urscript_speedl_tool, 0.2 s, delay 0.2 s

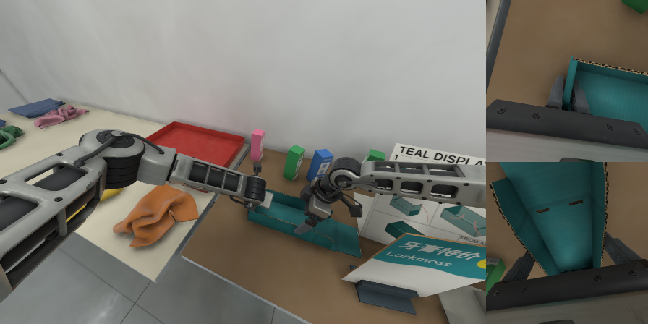R 187 464 292, -24 97 10, -36 1 -93, 110. L 45 494 371, 10 86 50, 93 11 -36, 14. Base. Head 0 40. Camera 1317, 0 64 77, 100 0 0

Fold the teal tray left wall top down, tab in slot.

speedl(in_tool([0.000, 0.000, 0.000, 0.00, 0.00, 0.00]), a=5) # right
rq_move(0) # right
speedl(in_tool([-0.002, -0.004, 0.003, -0.26, 0.03, -0.16]), a=5) # left
rq_move(233) # left
set_base([0.000, 0.000, 0.00])
set_head([0.00, 0.00])
